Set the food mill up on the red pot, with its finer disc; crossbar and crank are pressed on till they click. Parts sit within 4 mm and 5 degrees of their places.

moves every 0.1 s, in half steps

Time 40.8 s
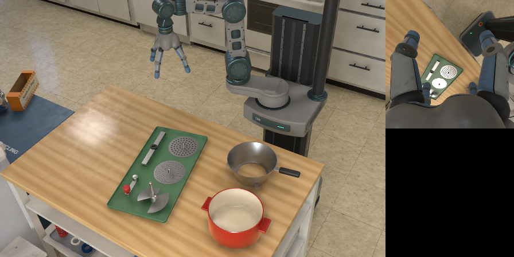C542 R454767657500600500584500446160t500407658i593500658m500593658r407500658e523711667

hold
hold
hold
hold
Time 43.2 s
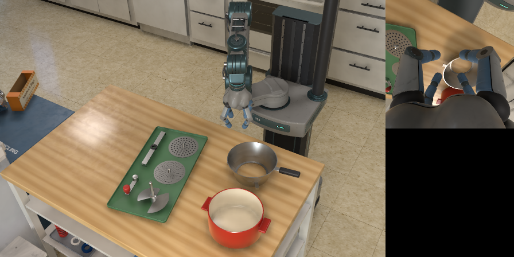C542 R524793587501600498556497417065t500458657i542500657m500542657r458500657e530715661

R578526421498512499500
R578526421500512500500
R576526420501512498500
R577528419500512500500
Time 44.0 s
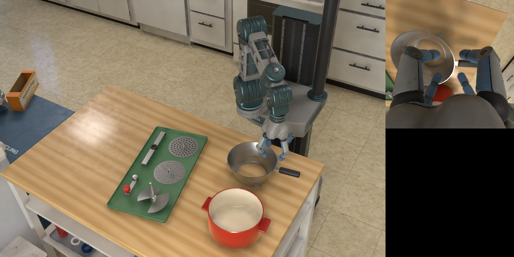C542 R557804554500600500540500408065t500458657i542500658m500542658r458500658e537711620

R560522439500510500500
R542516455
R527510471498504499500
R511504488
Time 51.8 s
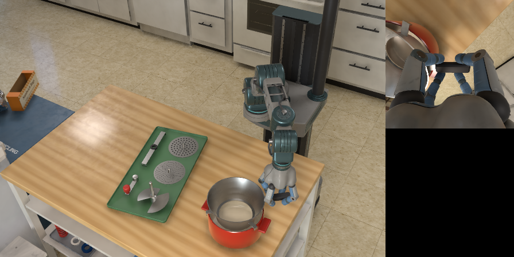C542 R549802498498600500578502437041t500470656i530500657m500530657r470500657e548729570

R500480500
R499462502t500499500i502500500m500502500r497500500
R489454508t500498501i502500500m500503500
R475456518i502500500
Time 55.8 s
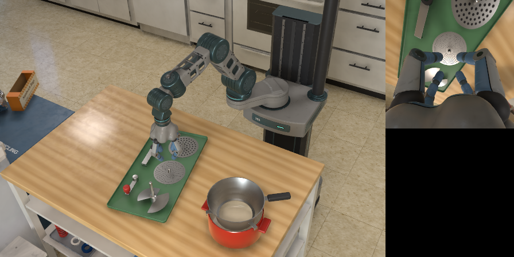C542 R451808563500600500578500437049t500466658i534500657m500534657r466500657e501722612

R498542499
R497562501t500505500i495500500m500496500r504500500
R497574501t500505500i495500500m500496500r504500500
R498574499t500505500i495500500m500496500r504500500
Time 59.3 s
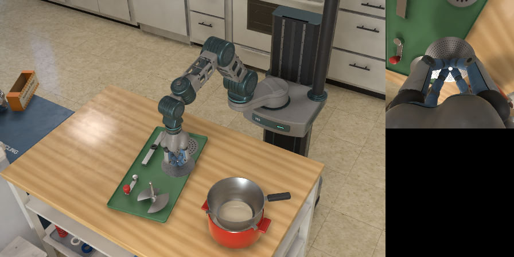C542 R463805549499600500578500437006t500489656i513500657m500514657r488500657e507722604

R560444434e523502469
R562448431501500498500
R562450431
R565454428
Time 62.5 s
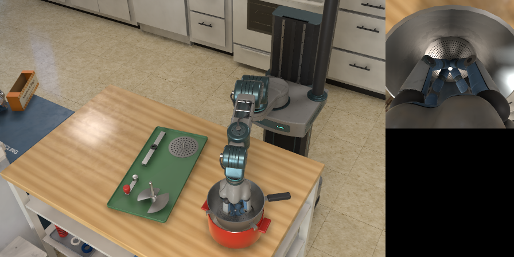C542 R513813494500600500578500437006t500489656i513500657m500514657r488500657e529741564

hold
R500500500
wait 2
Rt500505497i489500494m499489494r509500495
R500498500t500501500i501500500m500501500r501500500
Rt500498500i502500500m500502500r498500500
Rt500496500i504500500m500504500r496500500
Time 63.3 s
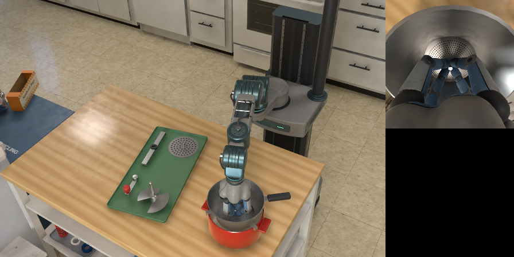C542 R513813494500600500578500437010t500487656i515500657m500516657r487500657e529741564

R500498500t500489500i510500500m500510500r489500500
R500492500t500482501i517500500m500517500r483500500
R500476500497500501500i514500500m500512500
R496456503t500492501i508500500
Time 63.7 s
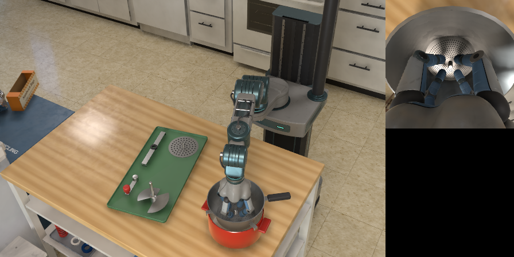C542 R513810494500600499578500437040t500471657i529500657m500530657r472500657e529740564

R486434509497502501500
R470422514495504502500
R448422522495506502500
R429432532497508501500
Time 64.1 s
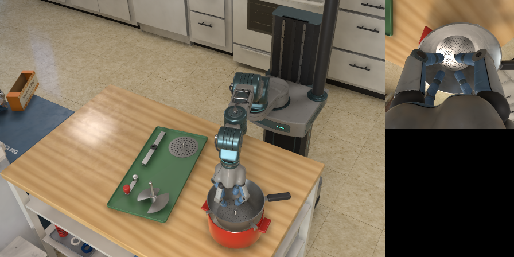C542 R507795497499600496576498436043t500469658i531500657m500531657r469500657e528735568

R414454538499508502500e475488516
R404472540499508502500e473490517
R400492544498510504500e463496523
R399506546496512503500e448500529
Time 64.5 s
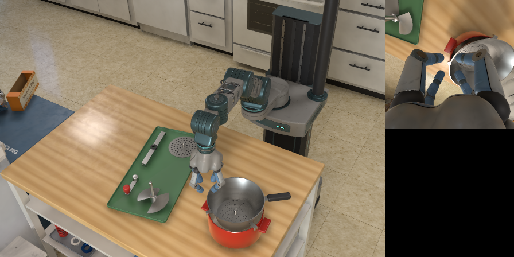C542 R487788505497600495572498431043t500469658i531500657m500531657r469500657e520734572

R398516548496510503500e443502531
R399520546499510502500e447510531
R401526541499510502500e447516524
R401530542497510501500e445518518
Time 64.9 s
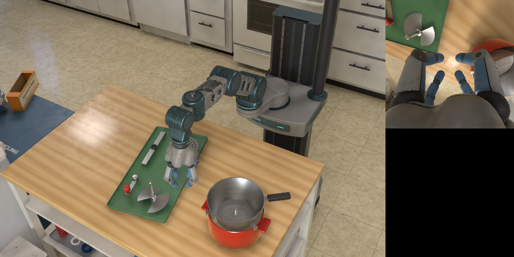C542 R466792514495600493567498425043t500469658i531500657m500531657r469500657e508736578

R401532542499510502500e449530516
R404532540499510502500e447540510
R413530535500508500500
R424526532500508500500
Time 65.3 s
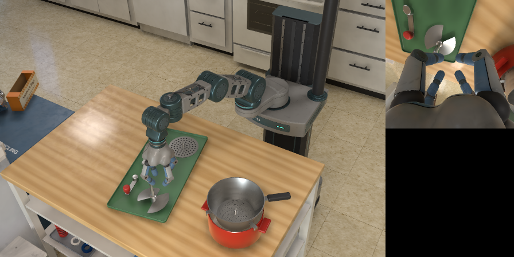C542 R445799523494600494561498421043t500469658i531500657m500531657r469500657e497745581

R445520523499506502500e477536497
R465512515498504504500e492512498
R486504504
R495500502
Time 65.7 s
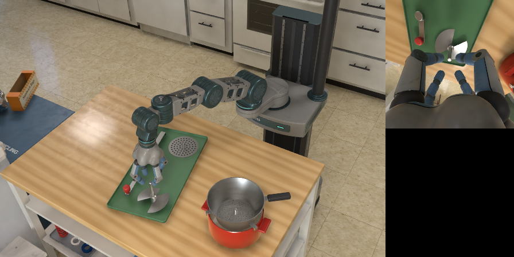C542 R437802527493600493559499419043t500469658i531500657m500531657r469500657e493750581

hold
hold
hold
hold
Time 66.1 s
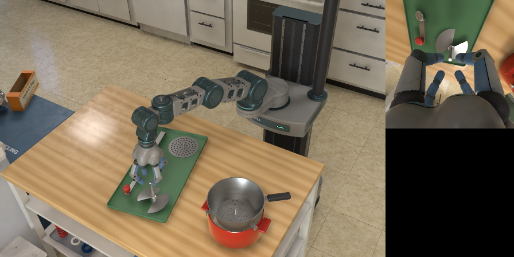C542 R437802527493599493559499419043t500469658i531500657m500531657r469500657e493750580

hold
R500518500t500505500i495500500m500496500r504500500
R499538502501500498500e497492510
R499558502t500505500m500496500r504500500e494494511
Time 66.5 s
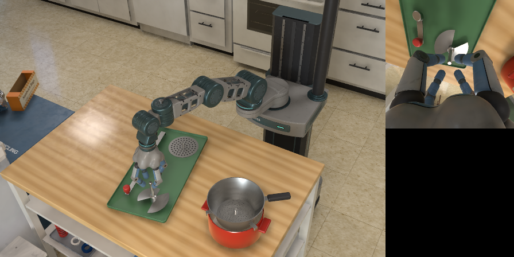C542 R437807527493600494559499419036t500473658i527500657m500528657r472500657e493749581

R498568504501500498500t500505500i495500500m500496500r504500500e496496507
R502566501t500505500i495500500m500496500r504500500e499500502
R500558500t500505500m500496500r504500500e498504499
R499544502t500505500i495500500m500496500r504500500e498504499
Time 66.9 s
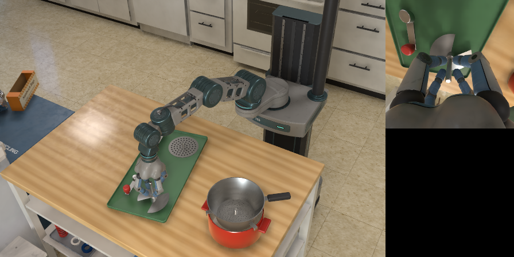C542 R437821527494600494559499419026t500479658i523500657m500524657r476500657e493749581

R499528502t500505500i495500500m500496500r504500500e497502501
R500512500t500505500i495500500m500496500r504500500
Rt500506500i495500500m500496500r504500500
Rt500506500i495500500m500496500r504500500
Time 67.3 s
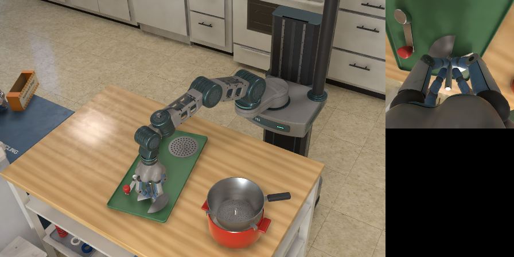C542 R437823527494600494559498419014t500486658i517500657m500519657r481500657e492750581

Rt500506500i495500500m500496500r504500500
Rt500500499i495500500m500495500r504500500
Ri495500500m500495500r504500500
Ri500500499m500501500r504500501
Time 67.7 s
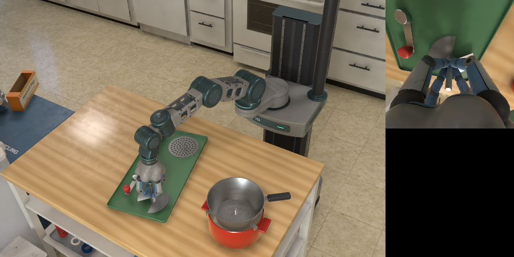C542 R437823527494600494559498419010t500487657i513500658m500516658r485500657e492750582

Ri498500499m500499499r499500500
Rt500505498i491500495m500492496r506500496
Rt500509496i485500493m500486493r512500493
Rm500486493
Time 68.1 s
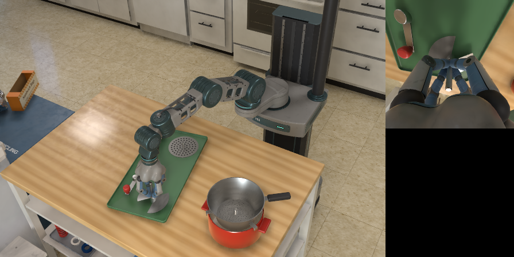C542 R437823527494600494559498419007t500488656i512500657m500515657r486500657e492750581

hold
R500494500i487500493
R500476500
R503454499
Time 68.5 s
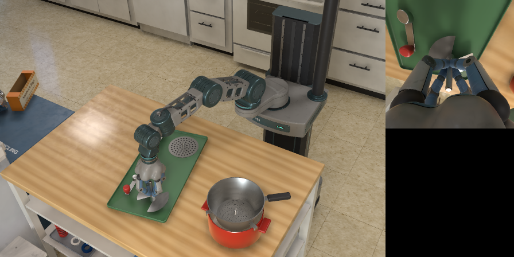C542 R437820527494600494559498419007t500489656i512500657m500515657r486500657e492749582

R512434495
R524420490497500501500i486500492m500486493r512500494
R543416482t500509496i484500491m500485492r514500493
R563416475497500501500t500510495i482500490m500483491r515500492
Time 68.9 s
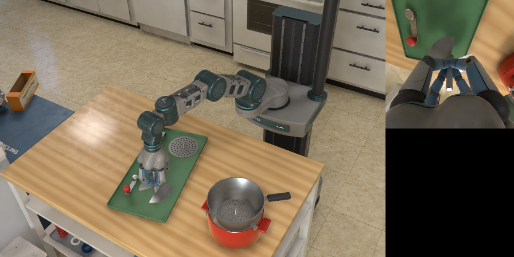C542 R443803524493599492559498419007t500489657i512500657m500514657r486500657e496743582

R579422467t500510494i481500489m500482490r516500491
R582428464498500499500t500510494
R584436465i482500489
R584442465501500498500
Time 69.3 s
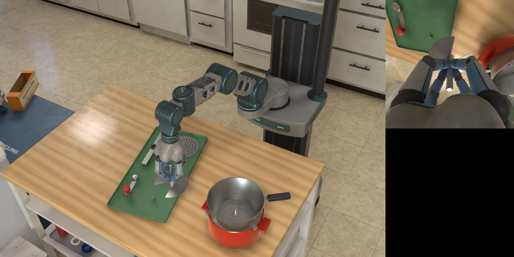C542 R461789517493599491559496419006t500489656i511500657m500514657r486500657e507735580

R578452469e554486470
R564464473e562494460
R555470477e559502461
R567472472e555504468
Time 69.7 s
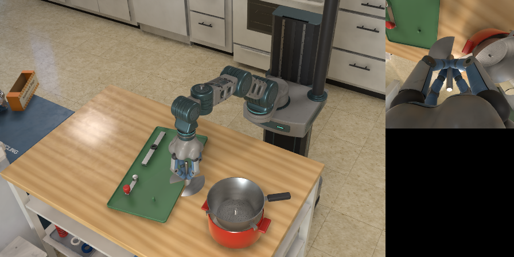C542 R475781511494599491559496419006t500489656i511500657m500514657r486500657e519734573

R585470468503500499500e552502475
R597476463e551502473
R601490459503500499500
R603508455504500497500
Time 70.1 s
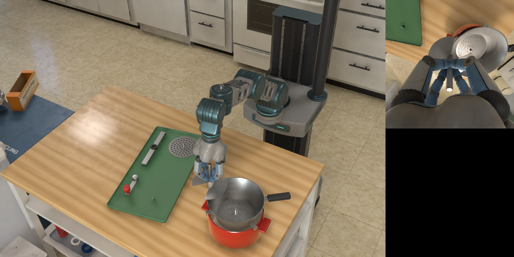C542 R495777502494600493559498419006t500489656i511500657m500514657r486500657e530734568

R599524458504500497500
R585536464504498497500
R567542472
R543542482503500499500
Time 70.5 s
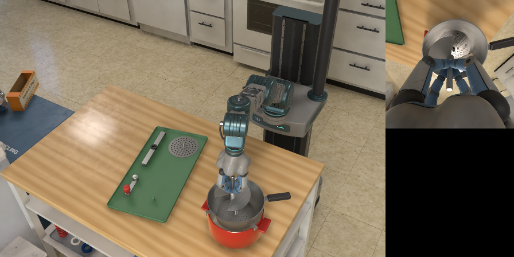C542 R512785495495600495559499419006t500489656i511500657m500514657r486500657e540737563

R520536492
R505524498501500498500
hold
hold
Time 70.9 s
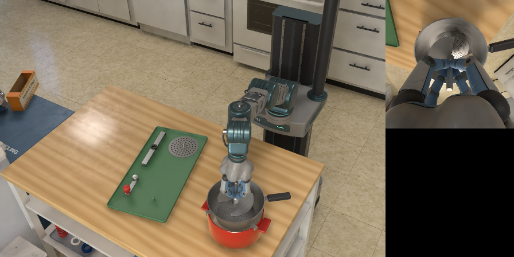C542 R513789494496600496559499419006t500489656i511500657m500514657r486500657e542739561

hold
R500500500
hold
hold
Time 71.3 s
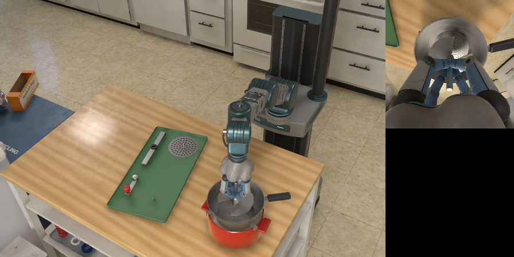C542 R513789494496600496559499419006t500489656i511500657m500514657r486500657e542739561

R500502500
R500520500
R500540500i481501489m499482490r515501492
R500546500
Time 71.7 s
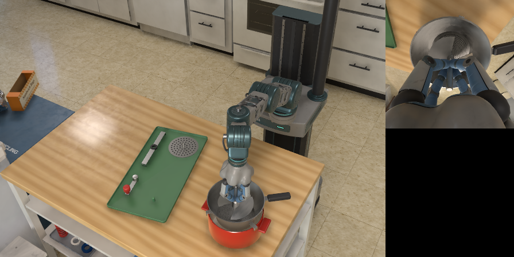C542 R513795494496600496559499419006t500489656i511500657m500514657r486500657e543743561

R500540500
R499534502
R499532502
R500526500i481501489m499482490r515501492
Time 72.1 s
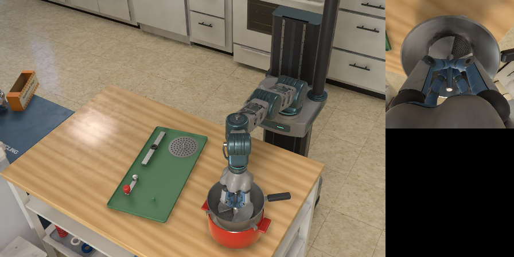C542 R513803494496600496559499419006t500489656i511500657m500514657r486500657e544750560

R500518500i481501489m499481490r515501492
R500508500i481501489m499481490r515501492
Ri481501489m499482490r515501492
Ri481501489m499482490r515501492
Ri481501489m499482489r515501492
Ri481501489m499482489r515501492
Ri481501489m499482489r515501492
R500500500t500507496i486501492m499486492r511501494
Rt500503499i495500498m500495498r504500499
R500498500t500499500i501500500m500501500r499500500
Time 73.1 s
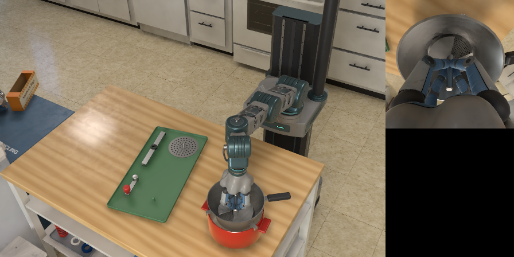C542 R513804494496600496559499419007t500489656i512500657m500515657r486500657e544753559

Rt500497500i503500500m500503500r497500500
Rt500495499i505500499m500505499r495500499
R499498502t500482500i519500499m500517500r482500500
R499492502t500473501i528500500m500525500r474500500
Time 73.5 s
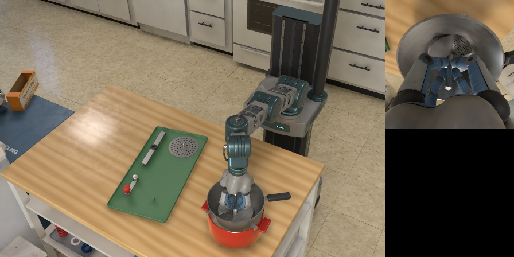C542 R513804494496600496559499419022t500481656i519500657m500521657r479500657e544752559

R500476500501500498500i523500500m500520500r480500500
R498460499504500497500i513500500r489500500
R498452499504500497500m500504500
R498450499504500497500e485442510
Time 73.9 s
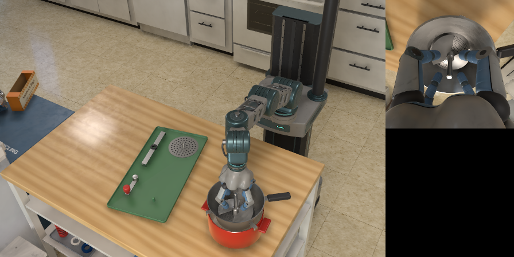C542 R513797494497600498559500419063t500459657i541500657m500541657r459500657e542744560

R500446500502500496500e482448509
R497448505502500496500e481472506
R493452512502500496500
R485464524501502498500
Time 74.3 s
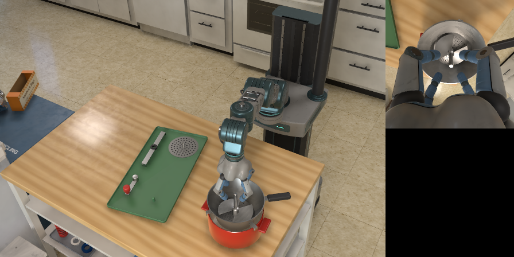C542 R512786495500600500559500419064t500458657i541500657m500541657r459500657e538738561

R469478540
R451492562502504501500
R439506576500504500500
R436518582500504500500
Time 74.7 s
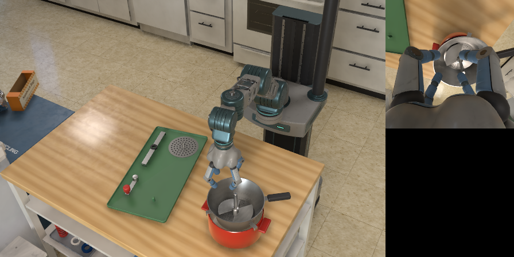C542 R503784507500600500557500418064t500458657i541500657m500541657r459500657e536728571

R435524583500506500500
R434528582
R434530581502506501500
R436532582
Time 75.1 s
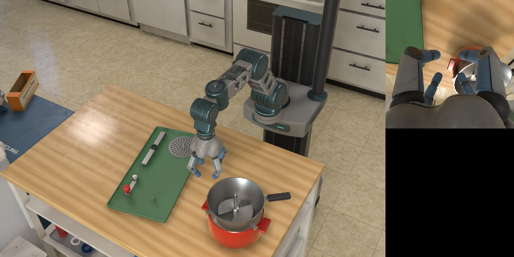C542 R489790525500600500554500416064t500458657i542500657m500541657r459500657e533722583

R436532582502504501500
R437532580500506500500
R435532579500506500500e479496527
R434532581500504500500
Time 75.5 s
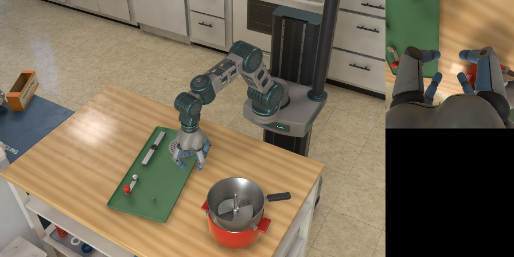C542 R476797542500600499551499414064t500458657i542500657m500541657r459500657e528719590

R437532580502504501500
R436532582502506501500
R437534580
R437534580499504502500
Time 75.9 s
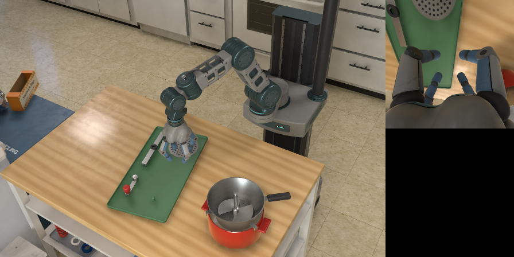C542 R462804559500600500548500412064t500458657i542500657m500541657r459500657e521719596

R437534580499506502500
R437534580500506500500
R437534580502504501500
R435534579502504501500
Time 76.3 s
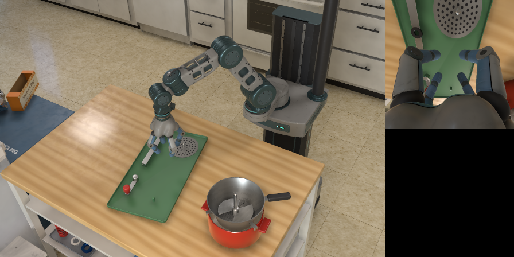C542 R449812576500600500545500411064t500458657i542500657m500541657r459500657e512721602

R437534580500506500500
R440532575
R449528566500504500500
R460520549
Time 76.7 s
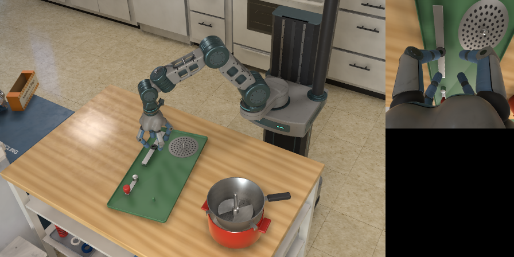C542 R436818592501600500542499409064t500458657i542500657m500541657r459500657e501725609

R474514532502502501500
R486508518
hold
hold
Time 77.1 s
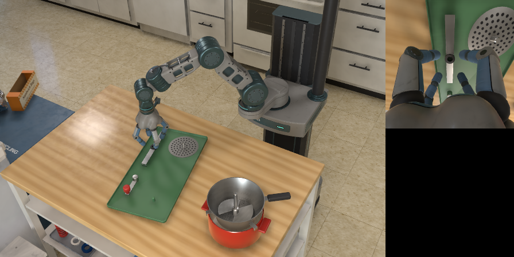C542 R433821597500600500541500409064t500458657i542500657m500541657r459500657e497726611

hold
hold
hold
hold
R500514500t500505500i495500500m500495500r504500500
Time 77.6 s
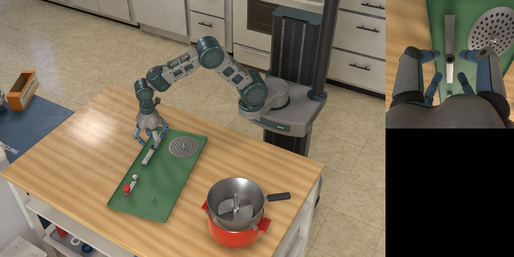C542 R433821597500600500541500409064t500458657i542500657m500541657r459500657e497726611

R500530500
R500544500t500505500i495500500r504500500
R500546500t500505500i495500500m500495500r504500500
R500536500t500505500i495500500r504500500
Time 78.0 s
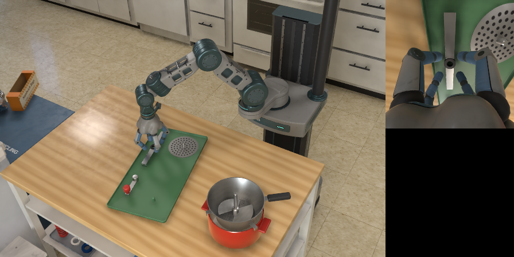C542 R433829597500600500541500409052t500465657i536500657m500536657r464500657e495729610

R500522500t500505500i495500500m500496500r504500500
R500510500t500505500i495500500m500496500r504500500
Rt500505500i495500500m500496500r504500500
Rt500505500i495500500m500496500r504500500
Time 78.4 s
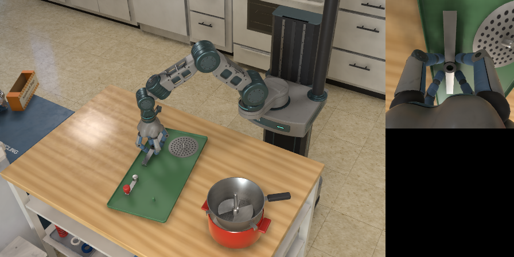C542 R433832597500600500541500409041t500471657i530500657m500531657r468500657e493730610

Rt500505500i495500500m500496500r504500500
Rt500501500i498500500m500496500r504500500
Rt500499500i501500500m500495500r504500500
Rm500501500r504500500
Rt500503499i496500498m500498499r501500499
Rt500507497i490500496m500492496r507500497
Rt500510496i484500494m500485494r513500494
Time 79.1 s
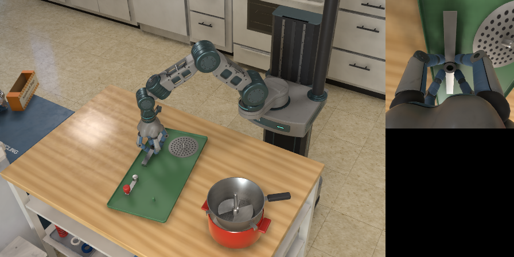C542 R433832597500600500541500409033t500474657i527500657m500527657r474500657e494730610

Rt500510496i484500494m500484494r515500494
hold
R500496500m500486494
R501482498
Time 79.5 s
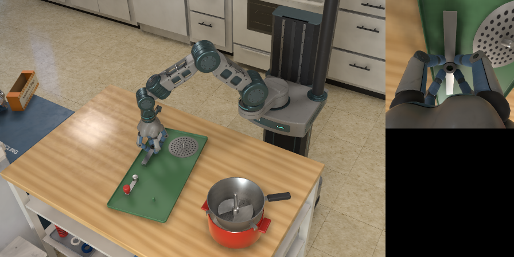C542 R433831597500600500541500409031t500475657i526500657m500525657r475500657e494730610

R503466495500504500500
R516452479500510500500
R532446461500518500500
R547448441500528500500e554480470
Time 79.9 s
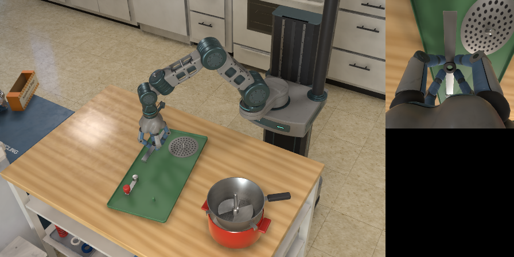C542 R437821591500600500532500405031t500475657i526500657m500525657r475500657e499726609

R555452430500534500500
R558458424500538500500
R560462425500538500500
R560464425500536500500
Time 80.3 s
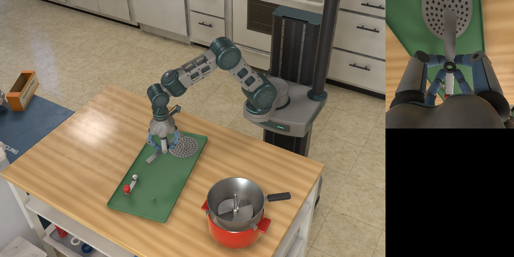C542 R450812575499600500505500400031t500475657i526500657m500525657r475500657e511722601

R561464424500536500500
R561466424499538497500
R559466423499538497500
R559466423500536500500
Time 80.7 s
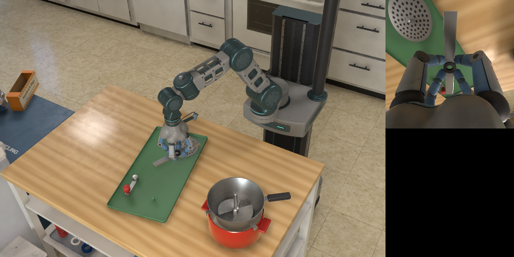C542 R462805559500600500477500403031t500475657i526500657m500525657r475500657e521720595

R561464424500536500500
R560464425498536499500
R558466424498536499500
R558466424500538500500
